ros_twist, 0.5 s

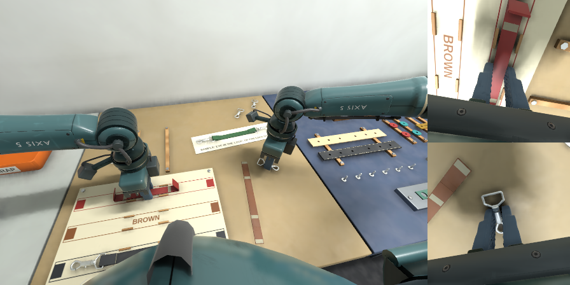R 416 -232 12, 0 0 -100, 78 -63 0, 11. L 374 114 24, 0 1 -100, 100 2 0, 18. Base. Camera 108 -13 446, 69 -12 -71, -16 -99 0

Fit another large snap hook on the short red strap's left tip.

right_twist: {linear: {x: -0.009, y: 0.054, z: 0.101}, angular: {x: 0.00, y: 0.00, z: 0.15}}
right_gripper: {position: 0.000}
left_twist: {linear: {x: 0.012, y: 0.008, z: 0.056}, angular: {x: 0.00, y: 0.00, z: -0.15}}
left_gripper: {position: 0.032}
cmd_vel: {linear: {x: 0.000, y: 0.000}, angular: {z: 0.000}}
